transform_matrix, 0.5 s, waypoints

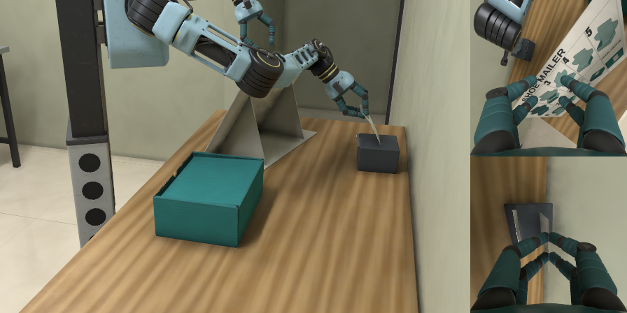R 660 -157 165, 64 -30 -71, 64 -30 71, 0, tips 19 -6 130, 19 6 130, -19 6 131, -19 -6 131. L 418 41 328, 35 -40 -85, -90 10 -42, 33, tips 19 25 131, 19 -25 131, -19 -25 131, -19 25 131. Base. Camera -42 -1447 636, 22 89 -40, 97 -24 1
right matrix: 0.421 0.641 0.642 0.660 0.907 -0.299 -0.296 -0.157 0.002 0.707 -0.707 0.165; gripper: 0.000; thumb: 0.019 -0.006 0.130; index: 0.019 0.006 0.130; middle: -0.019 0.006 0.131; ring: -0.019 -0.006 0.131
left matrix: -0.254 -0.901 0.351 0.418 -0.913 0.103 -0.395 0.041 0.320 -0.420 -0.849 0.328; gripper: 0.033; thumb: 0.019 0.025 0.131; index: 0.019 -0.025 0.131; middle: -0.019 -0.025 0.131; ring: -0.019 0.025 0.131
base: 0.000 0.000 0.000

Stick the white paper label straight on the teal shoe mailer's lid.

right matrix: 0.423 0.640 0.642 0.660 0.906 -0.299 -0.298 -0.157 0.001 0.708 -0.707 0.193; thumb: 0.019 -0.001 0.127; index: 0.019 -0.003 0.125; middle: -0.019 -0.008 0.124; ring: -0.019 0.008 0.124
left matrix: -0.254 -0.901 0.351 0.418 -0.913 0.103 -0.395 0.042 0.320 -0.421 -0.849 0.328; middle: -0.019 -0.026 0.131
